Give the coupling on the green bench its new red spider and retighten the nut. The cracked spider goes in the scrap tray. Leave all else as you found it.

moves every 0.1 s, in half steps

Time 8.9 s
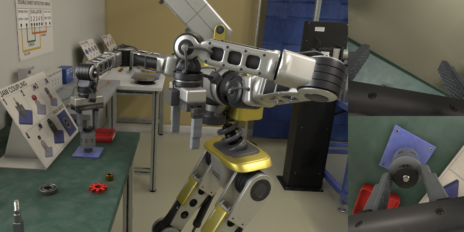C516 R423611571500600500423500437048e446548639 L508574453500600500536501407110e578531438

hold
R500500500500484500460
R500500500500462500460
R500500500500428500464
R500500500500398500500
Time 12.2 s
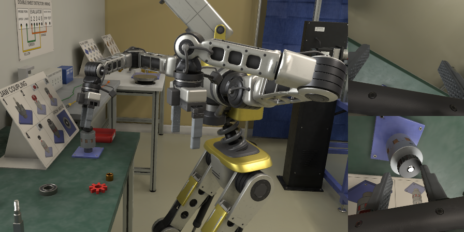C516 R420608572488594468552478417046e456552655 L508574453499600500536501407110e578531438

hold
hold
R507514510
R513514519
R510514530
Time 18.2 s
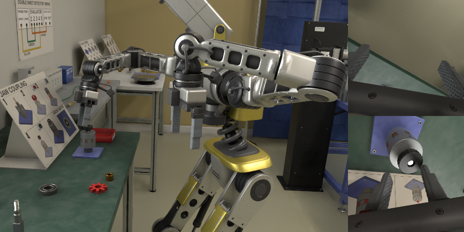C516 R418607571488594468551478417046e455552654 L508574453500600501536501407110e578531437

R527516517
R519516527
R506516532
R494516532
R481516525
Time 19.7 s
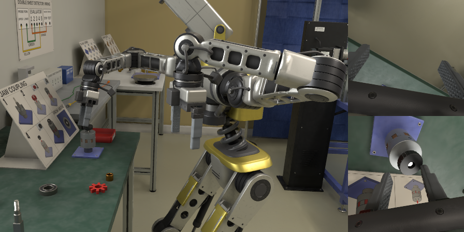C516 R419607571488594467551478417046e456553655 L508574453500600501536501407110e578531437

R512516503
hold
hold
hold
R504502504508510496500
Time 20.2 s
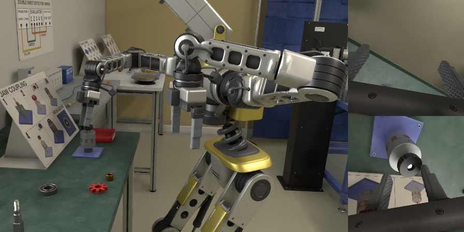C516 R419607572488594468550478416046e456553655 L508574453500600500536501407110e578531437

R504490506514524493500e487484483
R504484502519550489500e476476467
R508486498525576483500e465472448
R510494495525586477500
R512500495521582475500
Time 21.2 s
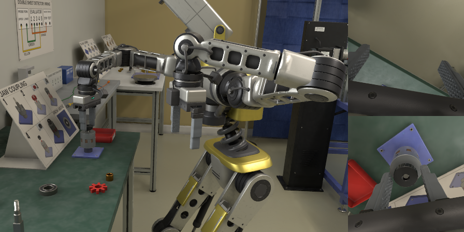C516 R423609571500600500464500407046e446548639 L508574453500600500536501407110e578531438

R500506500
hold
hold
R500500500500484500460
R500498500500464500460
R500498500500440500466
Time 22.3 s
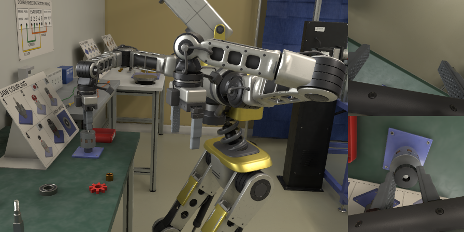C516 R423609571500600500552500415034e446549639 L508574453500600501536501407110e578531437

R500498500500450500500
R500498500500482500500e500494498
hold
hold
R500482498500504500500
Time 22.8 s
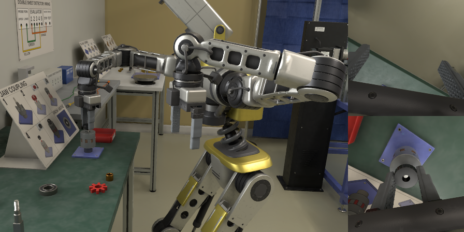C516 R423608571500600500570500428034e446549639 L508574453500600501536501407110e578531438

R504464496500508500500
R519466481500524500500
R538480466500544500500
R554496451500562500500
R563510441500572500500e484492455
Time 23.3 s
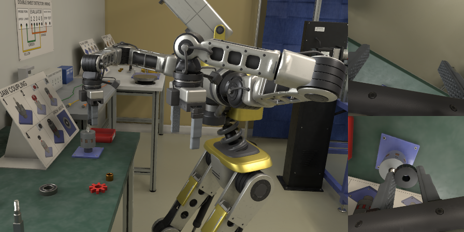C516 R430602564500600500544500410034e445546635 L508574453500600500536501407110e578531438

R565526439500576500500e483492451
R561536445500576500500e483506449
R542546462498568500500e488514463
R523556477498558500500
R511566487500550498500
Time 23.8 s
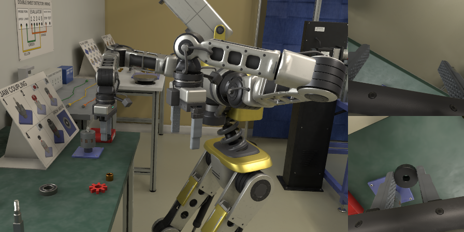C516 R444613552500600500481500402034e441548623 L508574453500600500536501407110e578531438

R508574492500544498500
R504574496500526500500
R502566500
R500548500
R500528500
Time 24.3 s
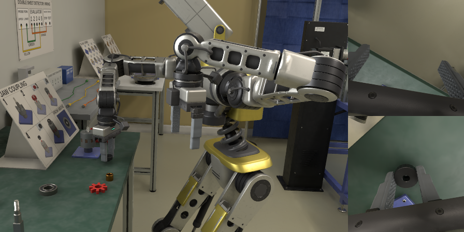C516 R445631551501600501461501408034e440557620 L508574453500600500536501407110e578531438

R500512500
hold
hold
R500500500500500500536
hold
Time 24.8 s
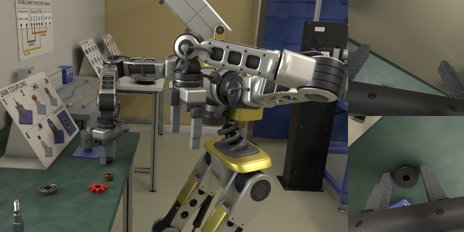C516 R445633551500600501461501408061e440558620 L508574453500600500536501407110e578531438

hold
hold
R500498500
R500478500
R500454500
R500440500
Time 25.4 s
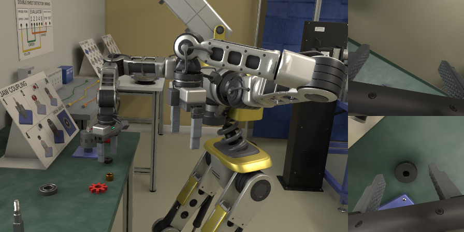C516 R445628551500600500461501408070e440555621 L508574453500600501536501407110e578531438

R496434502
R487424513
R473418525
R456428542500500500500e514466545
R441444557e519474551
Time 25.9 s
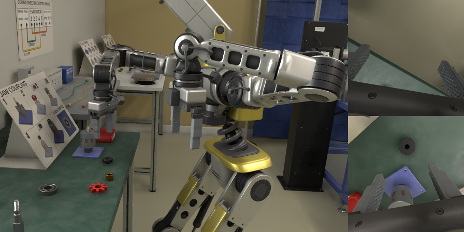C516 R439608556500600500461500408070e442546628 L508574453500600501536501407110e578531437

R431468566e521488555
R431488564
R445506551
R466522532
R483542515
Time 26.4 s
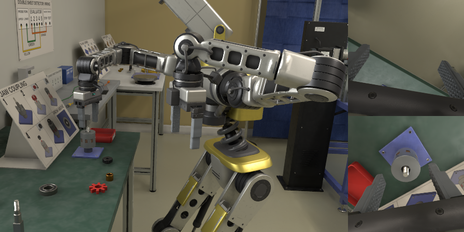C516 R424606570501600500461500408070e446546639 L508574453500600500536501407110e578531438

R494552504
R500550500
R500538500
R500520500
hold
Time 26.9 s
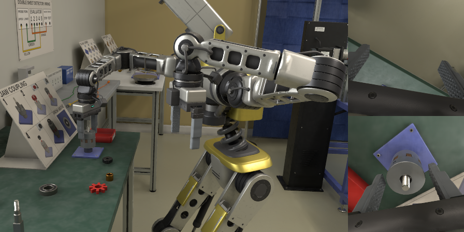C516 R423617571500600501461501408070e446551638 L508574453500600500536501407110e578531438

hold
hold
R500500500498502500460
R500500500498502500460
R500500500500500500460
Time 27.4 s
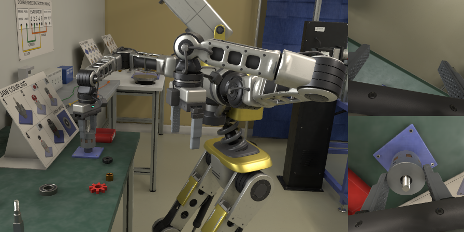C516 R423617571500600500460500408054e446551639 L508574453500600500536501407110e578531438

R500500500500500500490
R500496500500500500490
R500476500500500500490
R500452498
R500438500
R500436500
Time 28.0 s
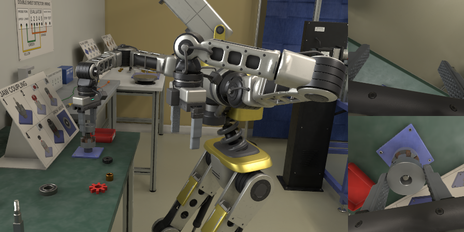C516 R423608571500600500460500408054e446548639 L508574453500600501536501407110e578531438

R508448502e504474502
R524464503
R552488507
R577510512
R589536513
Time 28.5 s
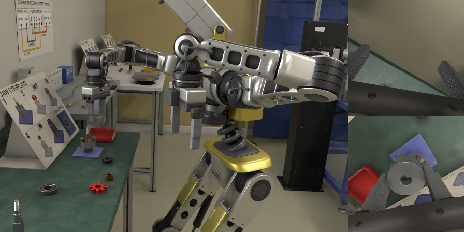C516 R433601573500600500460500408054e449545643 L508574453500600501536501407110e578531438

R585558512
R561578509502498498500e503522510
R536590506
R518586501
R506570500
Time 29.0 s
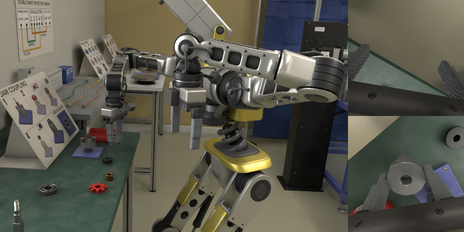C516 R448622575501600501461501408054e449553645 L508574453500600501536501407110e578531438

R500548500
R498528500
R498512500
hold
hold
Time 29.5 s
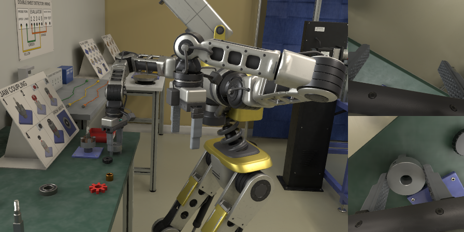C516 R448630575500600500461501408054e449556644 L508574453500600500536501407110e578531438

R502502500500500500514
hold
hold
hold
R498488500
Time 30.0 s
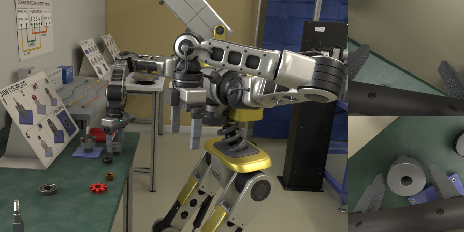C516 R448630575501600501461501408068e449556644 L508574453500600500536501407110e578531438

R498466500
R500446500
R500438500
R490432499
R474424497
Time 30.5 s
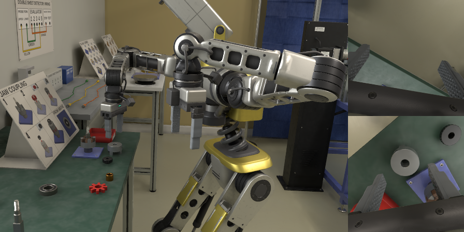C516 R446614575500600500461500408068e450551646 L508574453500600500536501407110e578531438

R450430493e497466490
R425446488
R413468486500502500500
R415492488
R433512491
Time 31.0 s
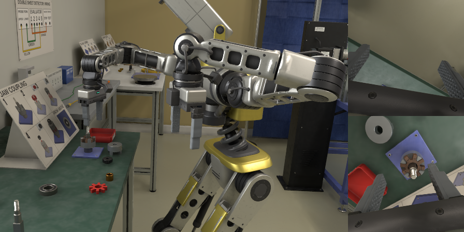C516 R426604571501600500460501408068e448546641 L508574453500600500536501407110e578531438

R464530496
R486546499
R496562500
R500562500
R500548500
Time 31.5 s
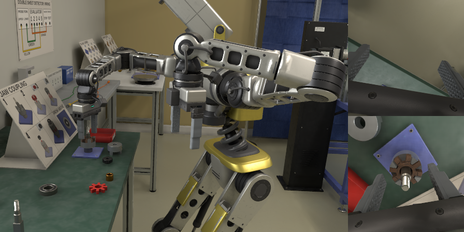C516 R423618571501600500460501408068e446551638 L508574453500600500536501407110e578531438

R500530500e500502500
Re500496500
hold
hold
hold
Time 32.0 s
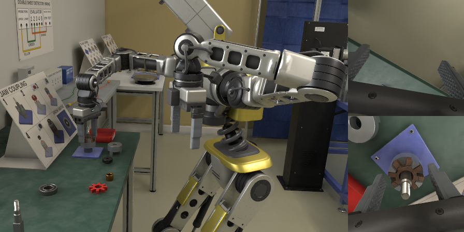C516 R423620571500600500460500408068e446552638 L508574453500600500536501407110e578531438

R500500500500500500460
R500500500500500500460
R500500500500500500460
R500500500500500500490
R500488500500500500490
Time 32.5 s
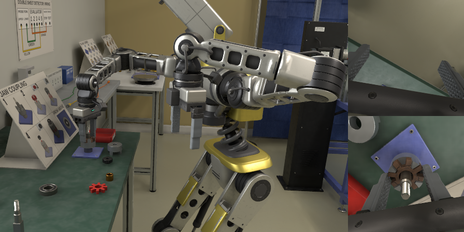C516 R423620571500600500460501408052e446552638 L508574453500600501536501407110e578531438

R500466500500500500490
R500448500
R500440500500500500500
R500442504
R501454510
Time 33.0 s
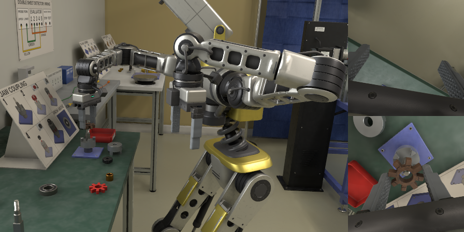C516 R423606572500600500460500408052e447547639 L508574453500600501536501407110e578531438

R504472530
R505486560
R508500586
R509512598
R509522600
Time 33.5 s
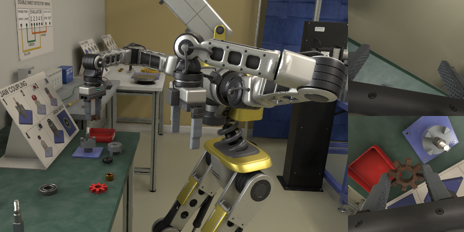C516 R424605592500600500460500408052e456548654 L508574453500600501536501407110e578531438

R509530600
R509542594
R508554582
R507558560
R504550532
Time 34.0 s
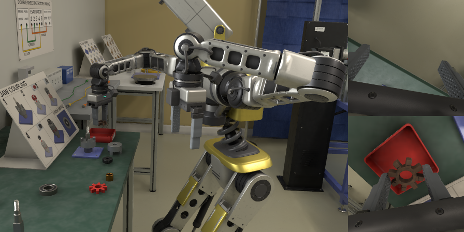C516 R426618613500600500460500408052e470554669 L508574453500600501536501407110e578531438

R501534512
R500516502
R500504500
hold
hold
R500516500
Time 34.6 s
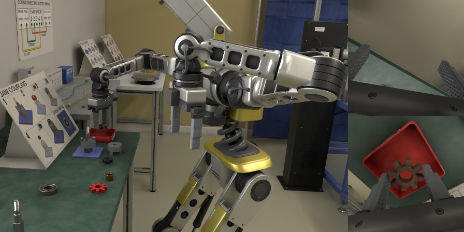C516 R426621613500600500460500408052e471555669 L508574453500600500536501407110e578531438

R500534500
R500542500e492502496
R500538500e492500494
R498530498e492500494
R500522500
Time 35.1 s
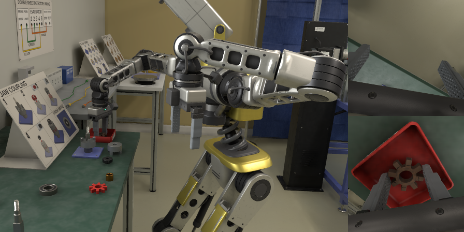C516 R426631613500600500460500408052e469555668 L508574453500600500536501407110e578531437

R500510500
hold
R500500500
hold
R500500500500500500514
R500500500500500500512
hold
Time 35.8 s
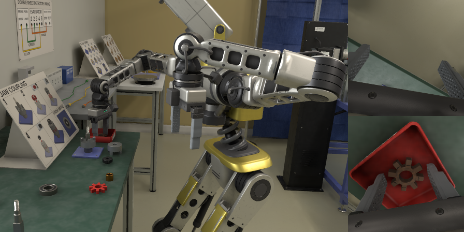C516 R426632613500600500460500408064e469556667 L508574453500600500536501407110e578531437

hold
R500496500
R500476500
R500454500
R502446498
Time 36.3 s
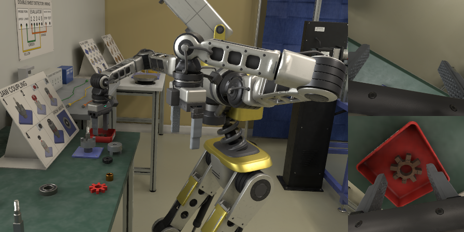C516 R426625613500600500460500408064e470555668 L508574453500600501536501407110e578531437

R504450494
R515464475500504500500
R530480452500506500500
R542492428500506500500
R550500411500508498500
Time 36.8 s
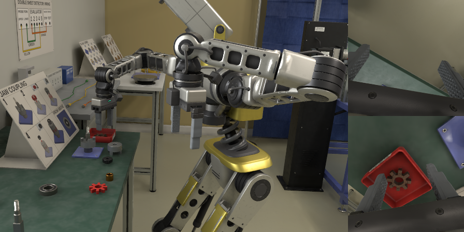C516 R432618603500600500457500410064e467554666 L508574453500600500536501407110e578531437

R551504405500510498500e445492451
R549502403500510500500e439488437
R543496402500510500500e438490429
R537492398500510500500e438492417
R523486397500508500500e441490405
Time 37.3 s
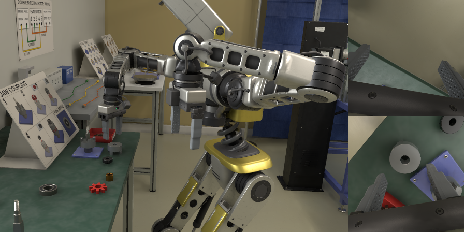C516 R446618574500600501448501414064e451551647 L508574453500600500536500407110e578532438

R513482393498508500500e449488400
R504484392498510500500e459490396
R498488392498510498500
R494490392498510500500
R494494392498508500500
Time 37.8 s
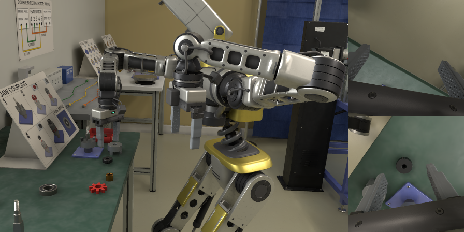C516 R446614544500600500441500419064e440549618 L508574453500600500536500407110e578531438

R496496392500508500500
R496498392500510500500
R497500392498510502500
R497502392498508502500
R498510392498508500500
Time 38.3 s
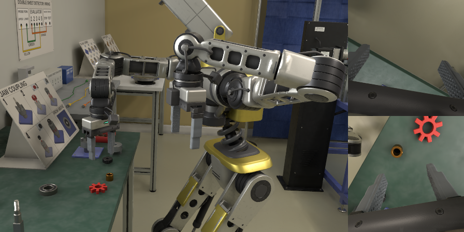C516 R446614514500600501434501425064e442551589 L508574453500600500536500407110e578531438

R499520398498508500500
R498536420498508502500
R499550444500506502500
R497554472
R498548492
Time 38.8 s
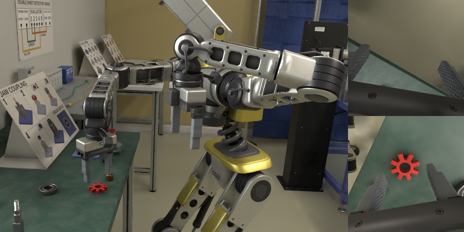C516 R447625498501600501430501429064e450558569 L508574453500600500536501407110e578531438

R496530500
hold
hold
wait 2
R500500502498508500508
R502502504500518500500
